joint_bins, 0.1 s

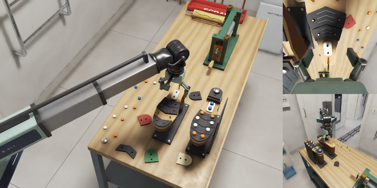R joints -35 99 201 201 0 -99 -38, 746 494 199, 0 0 -100, -96 29 0, 96. Torso joints 623. Base. Camera 740 -410 1210, -10 65 -75, 99 13 -1

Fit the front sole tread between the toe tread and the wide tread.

127 129 118 118 128 127 131 255 128 128 128 128
